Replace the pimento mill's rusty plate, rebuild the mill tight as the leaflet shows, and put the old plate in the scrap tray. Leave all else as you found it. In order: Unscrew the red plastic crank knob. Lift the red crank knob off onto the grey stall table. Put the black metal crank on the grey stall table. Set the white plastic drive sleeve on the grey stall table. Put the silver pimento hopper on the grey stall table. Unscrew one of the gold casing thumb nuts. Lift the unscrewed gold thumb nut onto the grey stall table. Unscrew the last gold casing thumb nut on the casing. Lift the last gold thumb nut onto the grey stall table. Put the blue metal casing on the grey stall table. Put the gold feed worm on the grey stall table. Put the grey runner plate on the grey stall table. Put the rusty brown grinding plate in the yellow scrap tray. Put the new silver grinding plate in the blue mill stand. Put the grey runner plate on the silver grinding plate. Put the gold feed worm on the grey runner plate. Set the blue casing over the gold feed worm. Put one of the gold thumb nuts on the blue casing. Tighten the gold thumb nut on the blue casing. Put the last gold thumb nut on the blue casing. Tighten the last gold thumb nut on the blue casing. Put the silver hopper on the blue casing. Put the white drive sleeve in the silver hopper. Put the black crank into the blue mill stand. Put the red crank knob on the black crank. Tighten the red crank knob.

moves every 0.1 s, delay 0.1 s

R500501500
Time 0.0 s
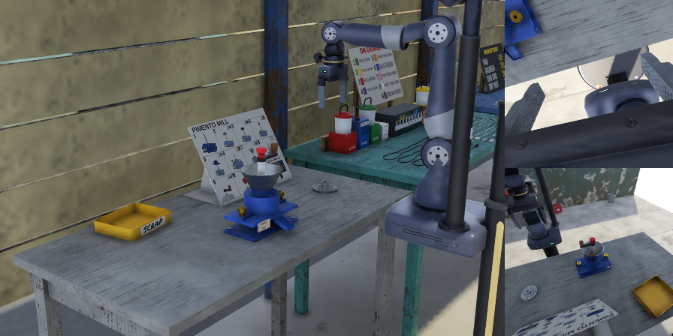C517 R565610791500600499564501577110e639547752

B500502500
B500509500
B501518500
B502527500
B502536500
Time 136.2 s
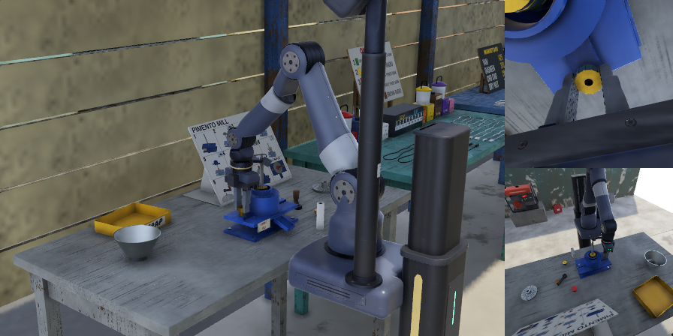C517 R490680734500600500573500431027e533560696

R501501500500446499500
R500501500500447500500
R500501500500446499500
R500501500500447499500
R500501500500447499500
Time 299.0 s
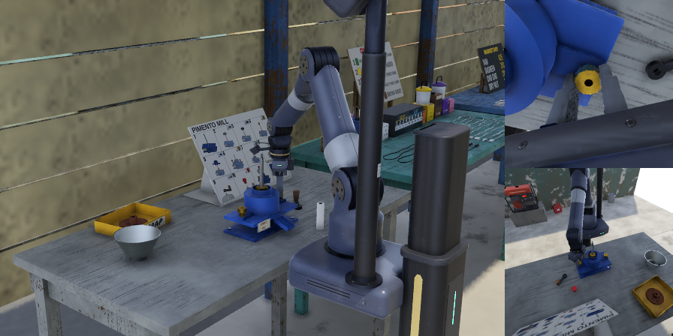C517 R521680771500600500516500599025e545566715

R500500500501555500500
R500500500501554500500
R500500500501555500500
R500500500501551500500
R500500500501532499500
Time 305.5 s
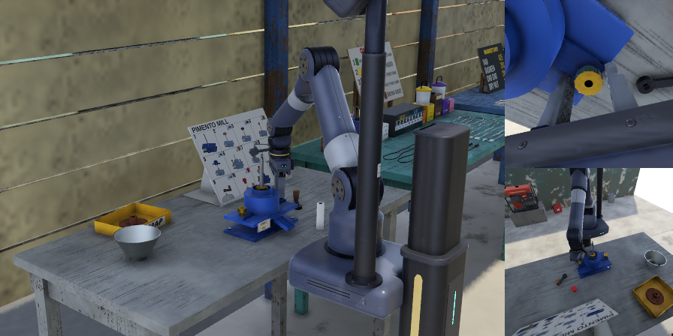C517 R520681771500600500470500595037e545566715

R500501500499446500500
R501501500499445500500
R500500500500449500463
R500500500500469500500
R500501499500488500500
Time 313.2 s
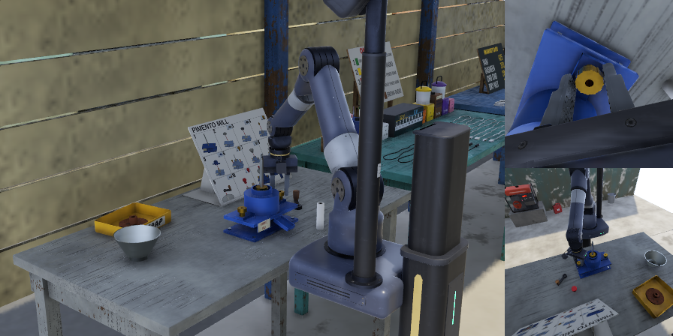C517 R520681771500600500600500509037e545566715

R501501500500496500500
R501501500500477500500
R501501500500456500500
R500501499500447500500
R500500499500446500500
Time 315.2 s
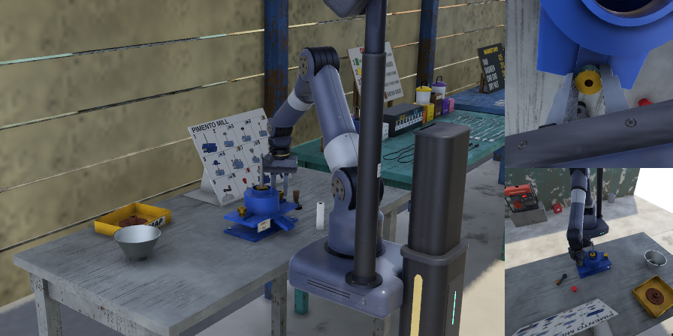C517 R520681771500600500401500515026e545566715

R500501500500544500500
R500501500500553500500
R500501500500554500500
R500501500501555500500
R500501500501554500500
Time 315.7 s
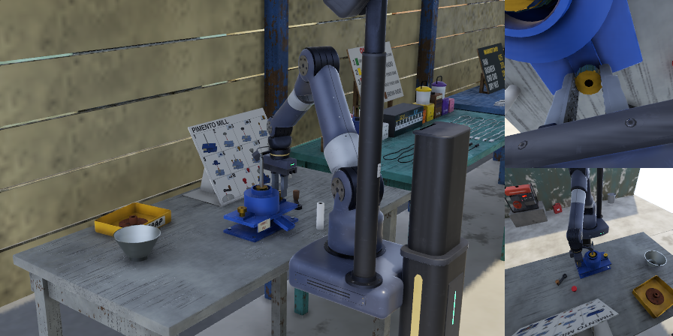C517 R520681771500600500439500579026e545566715

R500501500501555500500
R500501500501554500500
R500501500501554500500
R500501500501555500500
R500501500501555500500
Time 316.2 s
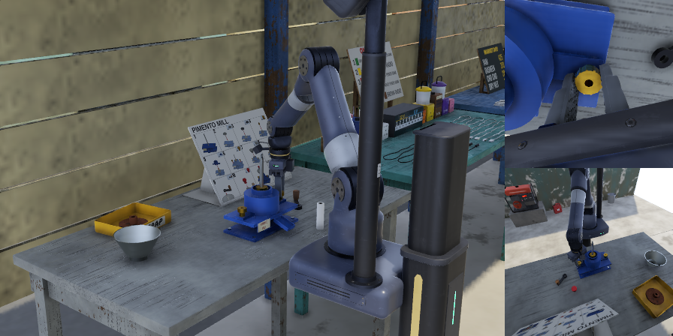C517 R520681771500600499535501594026e545566715

R500501500501555499500
R500501500501555499500
R500501500501551499500
R500501500501531499500
R500501500501511499500
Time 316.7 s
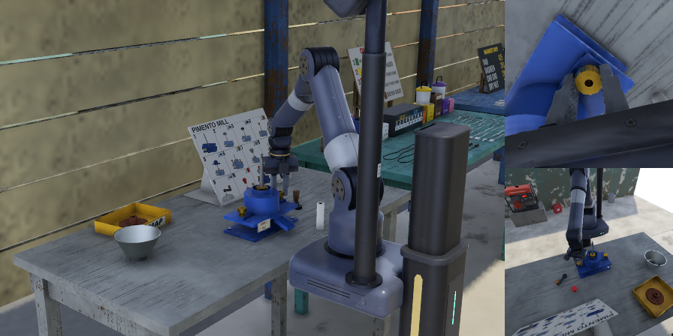C517 R520681771499600499598501519026e546566715

hold
hold
R500501500500500499511
hold
hold
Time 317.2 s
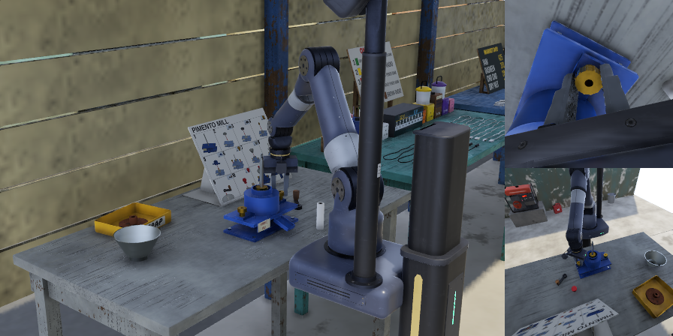C517 R520681771499600499600501509032e545566715

hold
R501500500501496500500
R501500500500477500500
R500501499500457500500
R500501500500448500500
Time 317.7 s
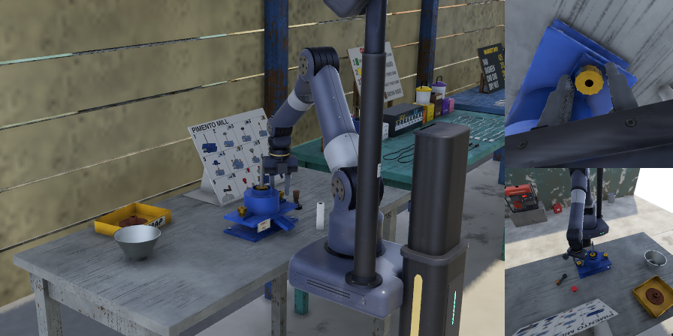C517 R520681771500600500597500524037e545566715

R500500500500446500500
R501500500500445500500
R501501499500446500500
R500501500500446499500
R500501500500445499500
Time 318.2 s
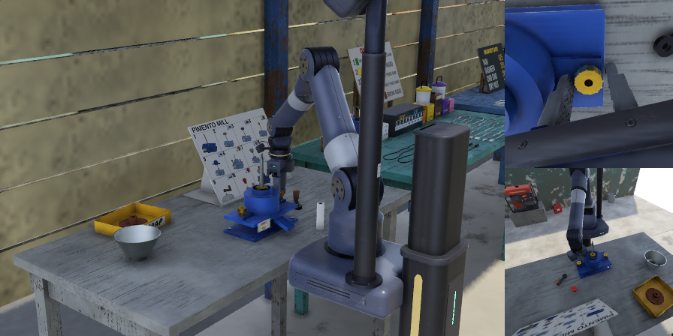C517 R520681771500600500531500595037e545566715

R500500500499445500500
R501500500499445500500
R500501500500446500500
R500501499500446500500
R500501499500446500500
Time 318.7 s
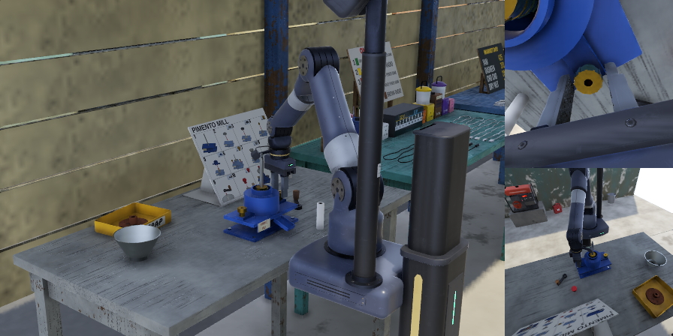C517 R520681771500600500434500575037e545566715

R501500500500448500463
R500500500500468500500
R500501500500490500500
R500501500500498500500
hold
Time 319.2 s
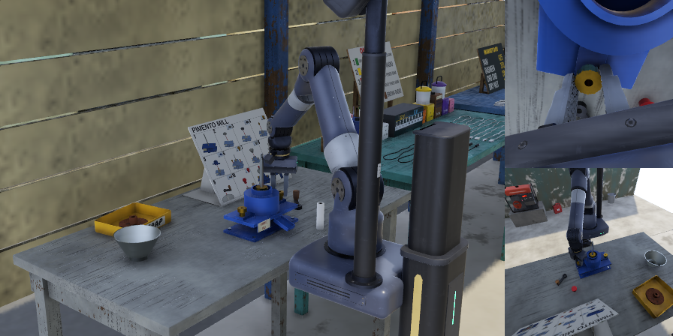C517 R520681771500600500401500515027e545566715

hold
R500501500500522500500
R500501500500544500500
R500501500500552500500
R500501500500552500500
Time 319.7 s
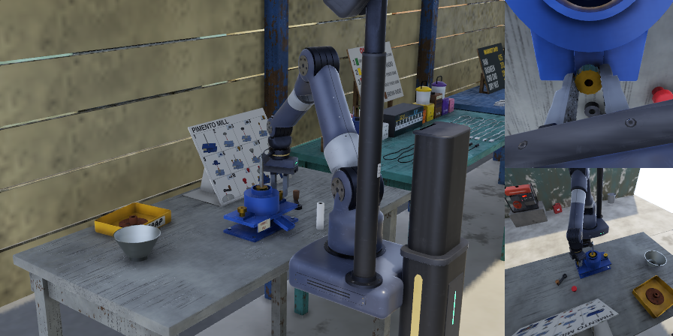C517 R520681771500600500411500546027e545566715

R500501500501553500500
R500501500501552500500
R500501500501552500500
R500501500501552500500
R500501500501553500500
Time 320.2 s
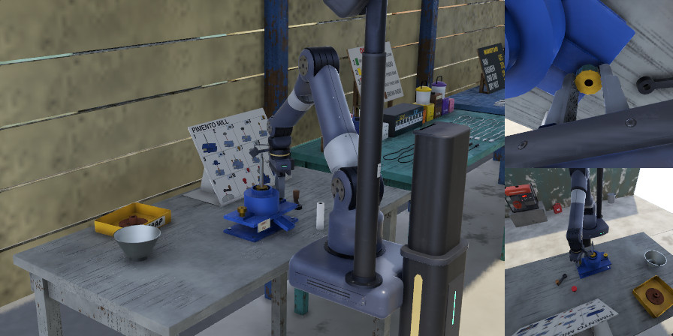C517 R520681771500600499489501599027e545566715

R500501500501553500500
R500501500501553500500
R500501500501549499500
R500501500501531499500
R500501500500512500500
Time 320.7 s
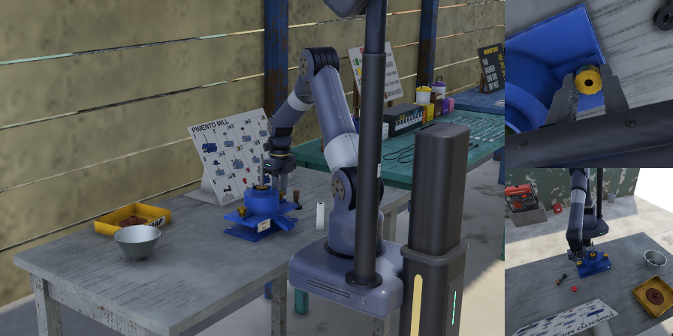C517 R520681771500600499575500566027e545566715

hold
hold
R500501500500520500500
R500501500500536500500
R500501499501528500500
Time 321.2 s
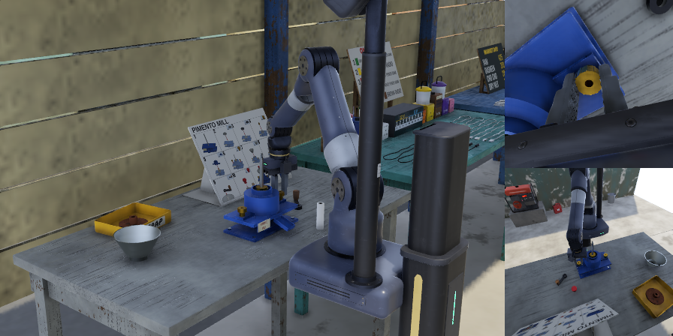C517 R520681771500600499587500549025e545566715

hold
R500501499500504500500
hold
R500501499500503500515
hold
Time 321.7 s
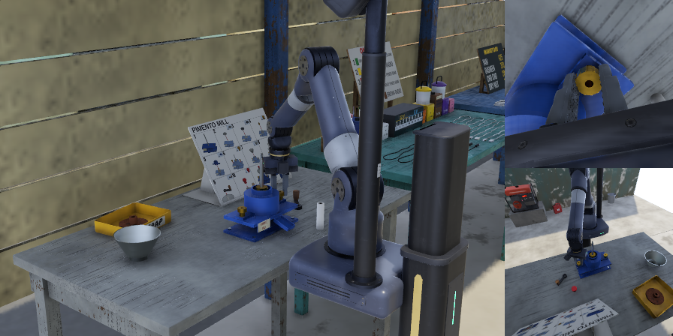C517 R520681772500600500596500529025e545566715

hold
hold
R501500500
hold
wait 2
R500494500
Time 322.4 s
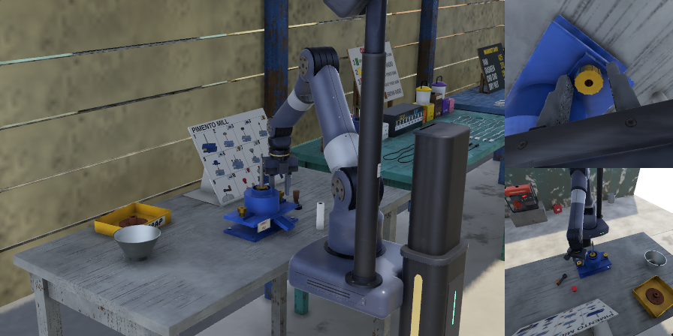C517 R520681771500600500596500527040e545566715

R500485500
R500474500
R500466500500500500490
R499456499500499500500
R497449497500498499500
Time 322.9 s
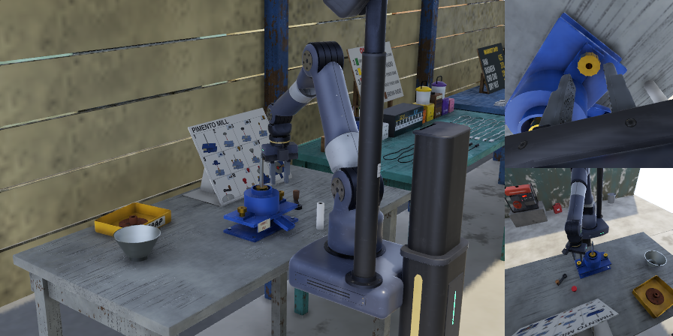C517 R520668771500600500596500527030e548562710

R494447494500496498500
R491449491500493497500
R485451486501491496500
R480455481501491496500
R475462476501490496500
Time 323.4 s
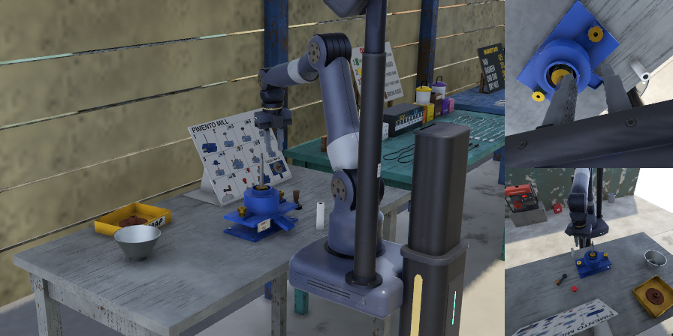C517 R515639766505600502592495538030e551555696

R470469471502489496500
R465478467502489496500
R463487466502488496500
R461495465503487496500
R461502463503487496500
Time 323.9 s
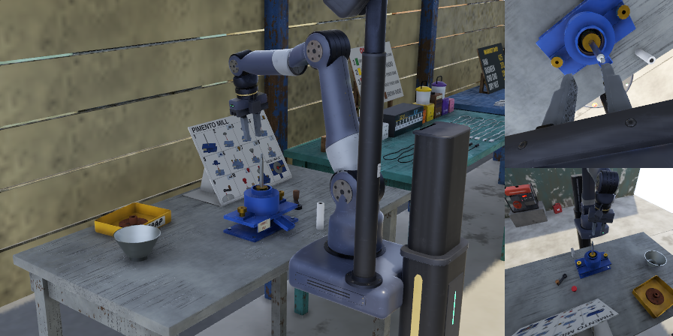C517 R497626749512599508581486557030e548552686

R461508463503487496500
R462512465503487496500
R463515466504486496500
R462518465504486496500
R463520466504486497500
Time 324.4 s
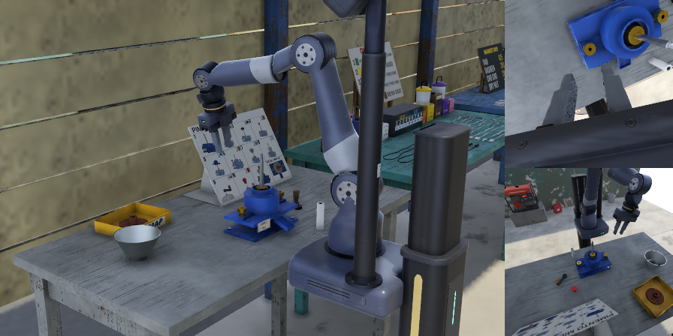C517 R476631729517597519563475574030e539553680

R464522468504486497500
R464523468504486497500
R463524467505486498500
R465525468505487499500
R465526469504487499500
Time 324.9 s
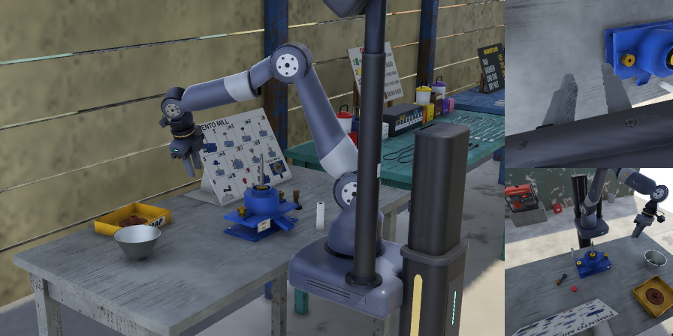C517 R456644711516593532540464584030e525559675

R464527468504488498500
R465527468504488498500
R465527468504489499500
R465527468504489500500
R465527468504490500500
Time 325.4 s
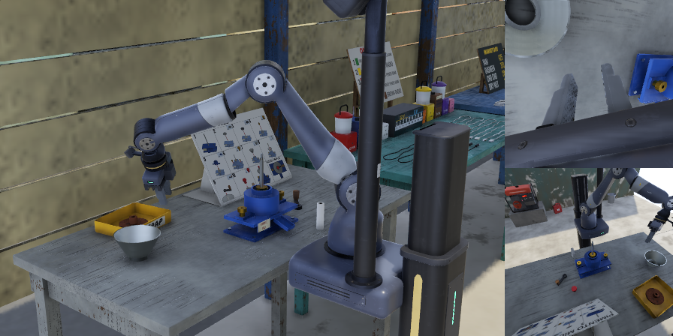C517 R436658693510590543520456588030e508569667

R466526469503492500500
R466526469503493500500
R467525470502494500500
R474519476
R482513483500499501500
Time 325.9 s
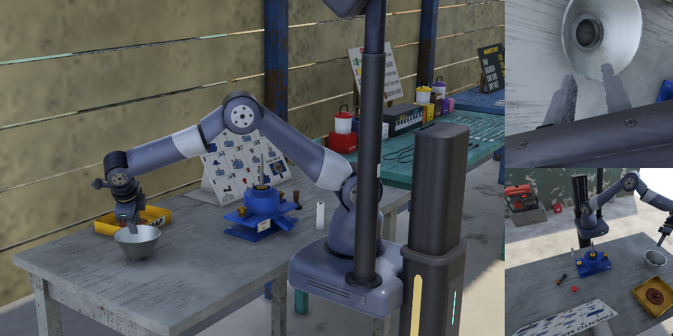C517 R418671676505587548507451587030e493586657

R491507491
hold
hold
hold
hold
hold
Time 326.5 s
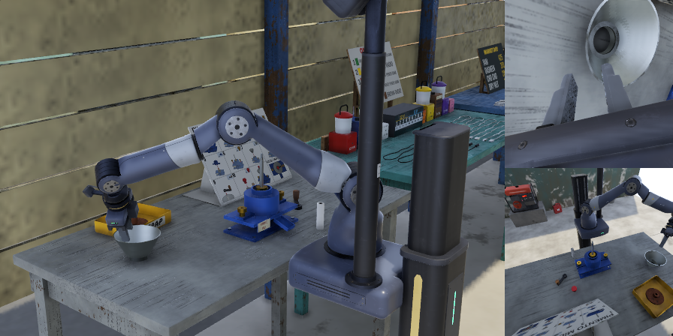C517 R414674673504587548507451587030e489592654

R501500501
hold
R501500501
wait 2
R502513507
R503525513
R503530516
R503528515
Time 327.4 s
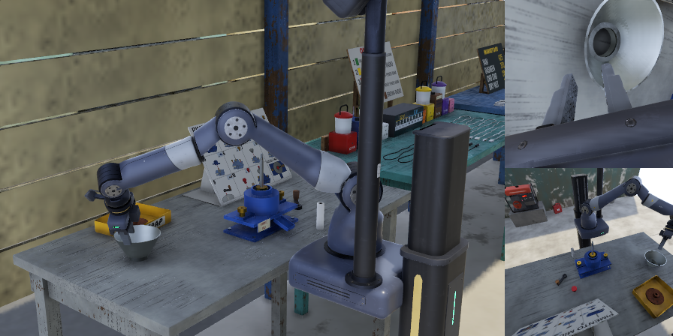C517 R415679676504587548507451587030e488594656

R503522512
R502514508
R501507504
hold
hold
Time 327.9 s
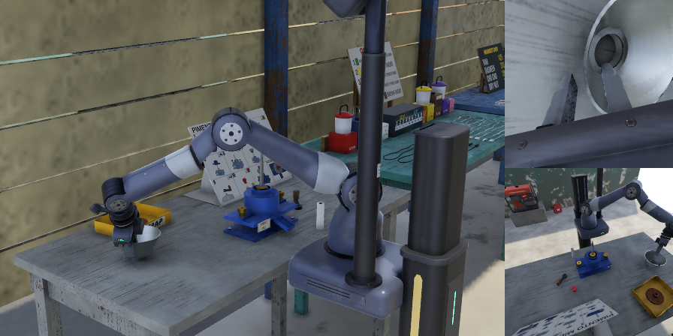C517 R415689681505587549507451587030e486598658

R501500500500500500470
hold
hold
hold
hold
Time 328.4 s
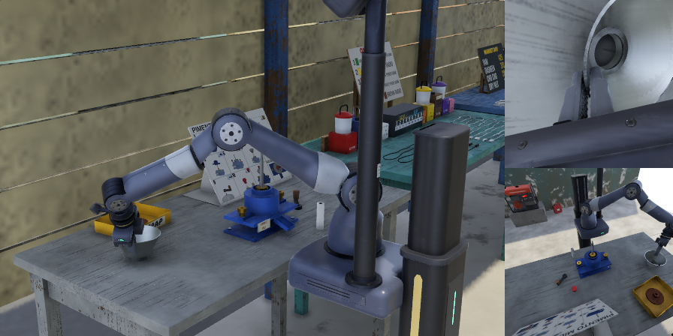C517 R415689681505587549507451587003e486597658

hold
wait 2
R500495500
R502487501
R509476507
R518469512
